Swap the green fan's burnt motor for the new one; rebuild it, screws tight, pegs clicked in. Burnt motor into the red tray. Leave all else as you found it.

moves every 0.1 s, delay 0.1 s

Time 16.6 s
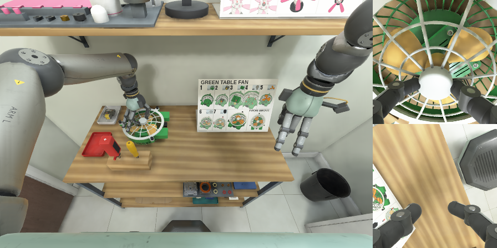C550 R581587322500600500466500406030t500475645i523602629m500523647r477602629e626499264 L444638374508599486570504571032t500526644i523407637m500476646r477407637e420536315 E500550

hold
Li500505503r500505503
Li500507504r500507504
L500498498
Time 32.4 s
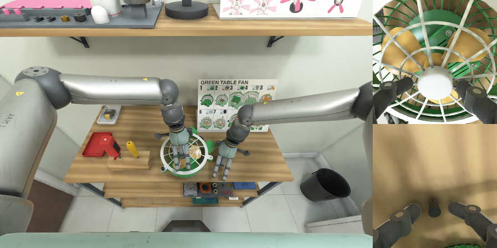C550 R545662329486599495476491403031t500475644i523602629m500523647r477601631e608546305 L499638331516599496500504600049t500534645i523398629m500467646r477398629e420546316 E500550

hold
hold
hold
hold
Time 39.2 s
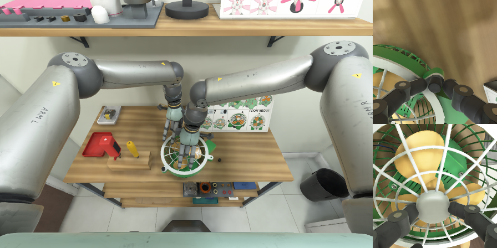C550 R501638330484599496500496400032t500472644i523582644m500522646r477585642e577533316 L492640361507599487547508588018t500519645i523405636m500483646r477405636e440540318 E500550

Rt500528489i500499500m500457476 Li500499500
Rt500523492m500464483
Rt500526490i500499500m500460479
Rt500529488i500498501m500457475 Lt500501500i500497498r500497498
Rt500524492i500496502m500463482r500499500 Li500494495m500500501r500495496
Rt500524491i500497501m500462481 Lr500495495
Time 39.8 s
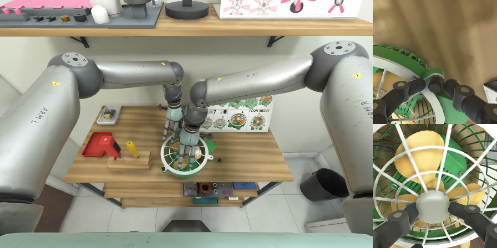C550 R501638330484599496500496400032t500472644i523579645m500522646r477588641e577533316 L492640361507599487546508588020t500520645i523404635m500482646r477404635e440540318 E500550

Rt500528489m500458477r500499501 L499498499
Rt500522492i500498500m500465483r500495502 L499498500
Rt500516495i500498501m500473489r500495503 Li500499499r500496496
Rt500515496i500499500m500474490r500498501 Li500498498r500496497
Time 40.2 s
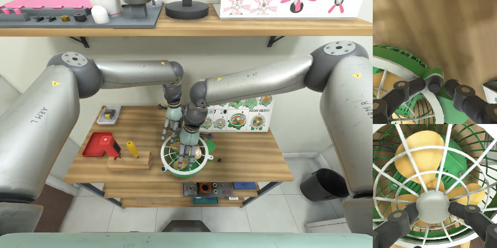C550 R501638330484599496500496400033t500472644i523576646m500522646r477584643e577533316 L492640361507599487547508588021t500520645i523400631m500481647r477404634e440539318 E500550

Ri500501500m500476491r500498501 Lr500494495
Rr500499500 Lr500494494
Ri500502499 Lt500498500i500499499m500502500r500496496
Rr500499500 Lt500494500m500505500
Rr500498501 Lm500505500
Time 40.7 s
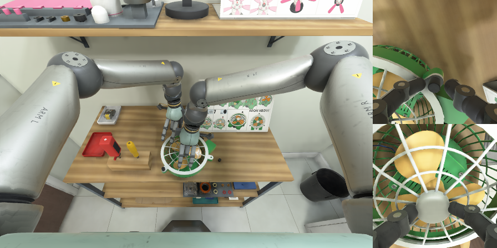C550 R501638330484599496500496400033t500472644i523576646m500523646r477581644e577533316 L492640361507599487547508588021t500520645i523398630m500482647r477400632e440539319 E500550

Lt500494500m500505500
Rr500497501 Lt500494500m500502500
Lt500494498m500509497
Lt500483491i500504504m500527486r500499499
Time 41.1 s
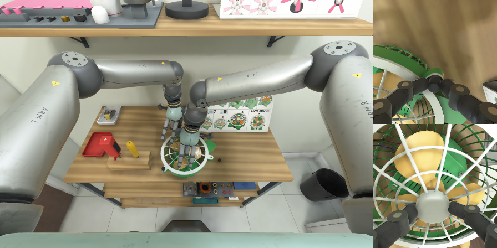C550 R501638330484599496500496400033t500472644i523577645m500523646r477578645e577533316 L492640361507599487546508588011t500514646i523398629m500486647r477401633e440539319 E500550

Lt500473484i500506505m500541473r500502502
Lt500470481i500506505m500544468r500505504
Lt500470481i500506505m500544468r500506504
Li500506505r500505504
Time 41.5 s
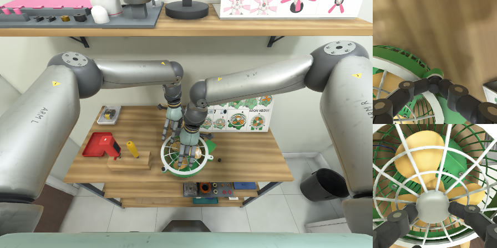C550 R501638330484599496500496400033t500472644i523577645m500523646r477577645e577533316 L492640361507599487546508588007t500512644i523403634m500488646r477405636e440540318 E500550

Lt500471482i500507505r500505504
Lr500506504
Lr500502502
Li500504502
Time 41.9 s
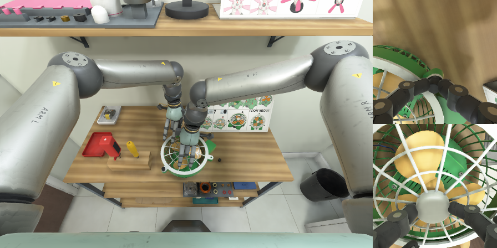C550 R501638330484599496500496400033t500472644i523577645m500523646r477577645e577533316 L492640361507599487546508588007t500512644i523411640m500487646r477413641e440540318 E500550

Li500504503
L500498498i500505503r500500499
Lr500502501
Rt500517495m500473489 Li500500499r500504502
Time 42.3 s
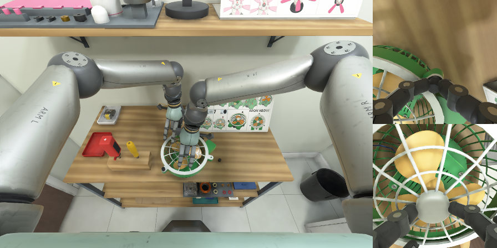C550 R501638330484599496500496400033t500472644i523577645m500523646r477577645e577533316 L492640361507599487546508588007t500512644i523415643m500488646r477413641e440539318 E500550

Rt500521493m500469486 Li500500499r500506503
Rt500517495m500473489 Li500502501
R500501499t500522493m500467485 Li500505503r500504502
R500504499t500519494m500471488r500499500 Li500505503r500504502
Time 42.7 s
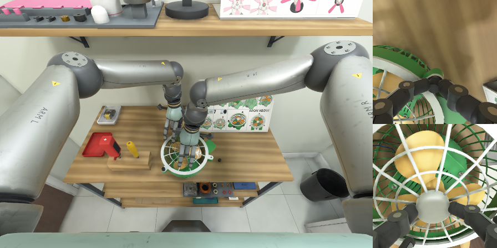C550 R501638330484599496500496400033t500472644i523577645m500523646r477577645e577533316 L492640361507599487546508588007t500512644i523418643m500488646r477418643e440539318 E500550

R500506499t500522493m500467485 Li500503501
R500509499t500525491m500462481r500501500
R500510499t500528489m500458478r500501500 L500496498
Rt500531487m500455474 L500493498i500501500r500501500
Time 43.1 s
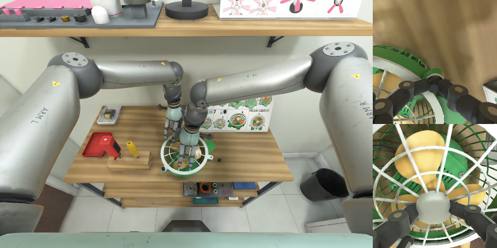C550 R501638331484599496500496400033t500473644i523577645m500523646r477578645e577534317 L492640361507599487546508588007t500513644i523421645m500488646r477421645e440540319 E500550

Rt500532486m500453472 L500490499
L501487499
L501484499500500500500
L500483499
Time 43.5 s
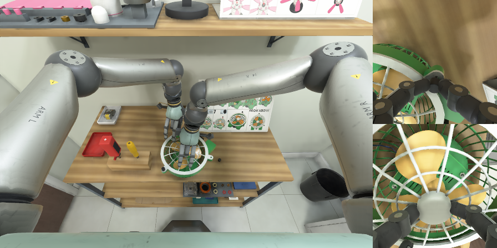C550 R501639331484599496501496400032t500474643i523577645m500524646r477578645e577534317 L492637361507599487546508588007t500512644i523422645m500488646r477422645e440539319 E500550

R500509498 L498490499
hold
L499499500
hold
